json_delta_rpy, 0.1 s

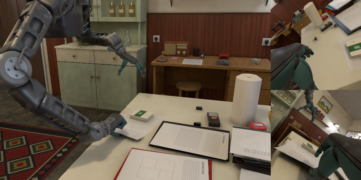R 259 -185 29, 34 55 -76, 40 65 64, 20, tips 15 22 124, 15 72 125, 7 43 75, -10 41 66. L 311 193 181, -1 1 -100, -98 20 1, 96, tips 15 23 117, 21 -117 118, 4 -118 119, -12 -118 115. Base. Camera 323 -1153 539, 1 95 -32, 100 -1 -1

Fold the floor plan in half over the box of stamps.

{"right": {"grip": 0.20, "thumb": {"thumb_x": -0.1, "thumb_y": 2.1, "thumb_z": 0.0}, "index": {"index_x": 0.0, "index_y": -2.0, "index_z": 0.0}}, "left": {"grip": 0.99}}
